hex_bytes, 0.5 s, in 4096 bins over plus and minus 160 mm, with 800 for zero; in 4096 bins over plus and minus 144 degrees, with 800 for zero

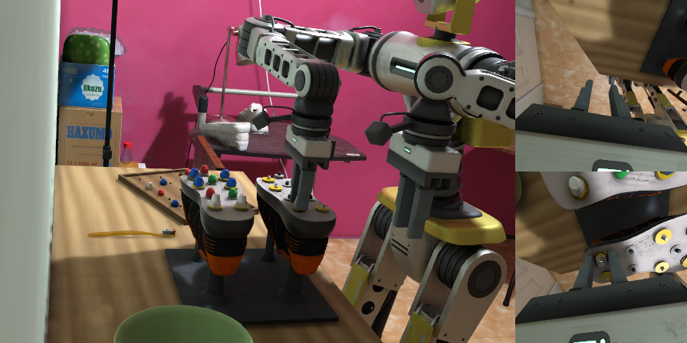R 117 360 1074, 0 100 0, -23 0 97, 27. L 249 303 849, 0 100 0, -26 0 97, 30. Base. Camera 1350, 3 28 96, 99 -12 0

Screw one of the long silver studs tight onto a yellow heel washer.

80080080080080083BFFF800800800800800800B92800800800
